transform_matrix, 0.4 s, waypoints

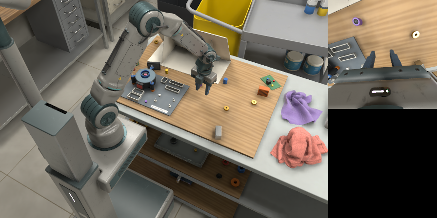R 490 -243 97, 0 0 -100, -18 -98 0, 42. Base. Camera -474 -606 1180, 55 33 -77, 48 -88 -3
matrix: 0.983 -0.184 0.001 0.490 -0.184 -0.983 0.002 -0.243 0.000 -0.002 -1.000 0.097; gripper: 0.042
base: 0.000 0.000 0.000

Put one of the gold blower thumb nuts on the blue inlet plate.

matrix: 0.983 -0.184 0.003 0.497 -0.184 -0.983 -0.001 -0.360 0.003 0.000 -1.000 0.078
